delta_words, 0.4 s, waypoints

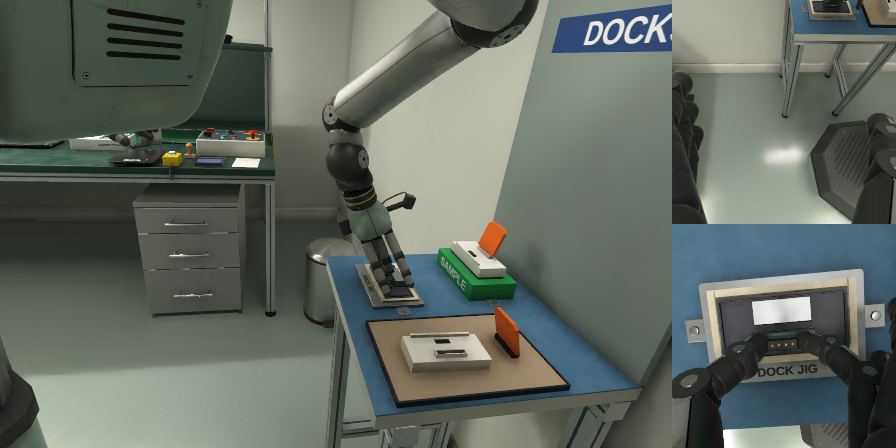R 127 373 671, 41 91 6, 16 -1 -99, 18, tips 0 -20 144, 23 81 144, 0 16 146, -23 78 145. L -403 162 792, 83 55 6, 7 0 -100, 126, tips 0 76 145, 23 -74 147, 0 -74 147, -23 -74 147. Base. Camera 425, 3 40 92, 100 -7 0

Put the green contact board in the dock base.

R down 4 tipaway 0 close 15t500517493i500500500m500473487r500501500 L right 0 tipaway 0 B500500500
